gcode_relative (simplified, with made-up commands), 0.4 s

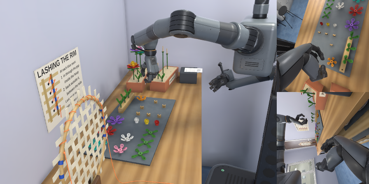R 217 -57 941, -34 83 44, 64 55 -53, 50, tips 17 13 124, 27 79 125, 6 80 125, -16 80 121. L 559 213 1004, 51 -20 -84, 74 -40 55, 7, tips 17 -30 108, 25 -62 109, 6 -44 74, -13 -40 66. Base. Camera -25 1328 1491, 45 -79 -41, -88 -47 -5

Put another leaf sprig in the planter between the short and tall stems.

T1 G91 G1 X0.0 Y0.0 Z0.0 A0.0 B0.0 C0.0 S50.3
T2 G91 G1 X22.2 Y100.5 Z-6.9 A-2.4 B2.2 C-2.1 S7.1
